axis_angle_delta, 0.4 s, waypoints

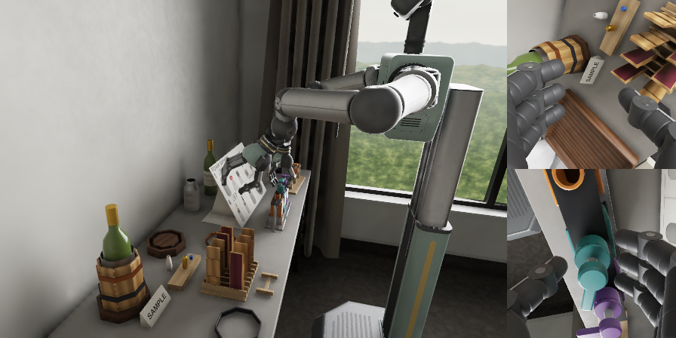R 485 -92 947, 1 0 -100, 98 -18 1, 45, tips 0 -31 145, 23 28 146, 0 31 147, -23 28 146. L 565 381 1131, 59 18 -79, -73 -30 -61, 48, tips 0 34 145, 23 -32 147, 0 -32 147, -23 -32 147. Base. Camera 299 1258 1533, 21 -91 -36, -97 -24 3

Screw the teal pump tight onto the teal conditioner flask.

right position: 0.2 0.1 3.6; rotation: -0.03 0.00 1.00 21.1; gripper: 4.3; thumb: 0.0 -0.1 0.0; index: 0.0 0.0 0.0; middle: 0.0 -0.2 0.0; ring: 0.0 0.1 0.0
left position: 0.0 0.0 0.0; gripper: 4.8; thumb: 0.0 0.0 0.0; middle: 0.0 0.0 0.0; ring: 0.0 0.0 0.0
base: 0.0 0.0 0.0
